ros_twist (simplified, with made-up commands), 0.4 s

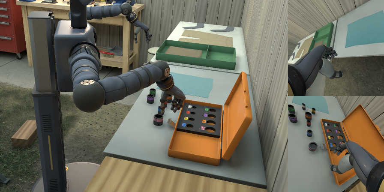R 405 -312 139, -11 5 -99, 91 40 -8, 43, tips 15 18 124, 24 76 126, 6 76 125, -10 40 66, -22 39 60. L 435 468 205, 1 0 -100, -100 -6 0, 60, tips 15 -9 124, 21 -84 126, 4 -85 125, -12 -85 122, -28 -87 109. Base. Camera 73 -1357 726, 19 88 -44, 98 -19 5

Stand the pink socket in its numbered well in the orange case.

right_twist: {linear: {x: -0.001, y: 0.144, z: -0.028}, angular: {x: 0.06, y: -0.14, z: 0.83}}
right_gripper: {position: 0.042}
right_thumb: {thumb_x: 0.000, thumb_y: 0.000, thumb_z: 0.000}
right_index: {index_x: 0.000, index_y: 0.000, index_z: 0.000}
right_middle: {middle_x: 0.000, middle_y: 0.000, middle_z: 0.000}
right_ring: {ring_x: 0.000, ring_y: 0.000, ring_z: 0.000}
right_little: {little_x: 0.000, little_y: 0.000, little_z: 0.000}
left_twist: {linear: {x: 0.000, y: 0.000, z: 0.000}, angular: {x: 0.00, y: 0.00, z: 0.00}}
left_gripper: {position: 0.060}
left_thumb: {thumb_x: 0.000, thumb_y: 0.000, thumb_z: 0.000}
left_index: {index_x: 0.000, index_y: 0.000, index_z: 0.000}
left_middle: {middle_x: 0.000, middle_y: 0.000, middle_z: 0.000}
left_ring: {ring_x: 0.000, ring_y: 0.000, ring_z: 0.000}
left_little: {little_x: 0.000, little_y: 0.000, little_z: 0.000}
cmd_vel: {linear: {x: 0.000, y: 0.000}, angular: {z: 0.000}}
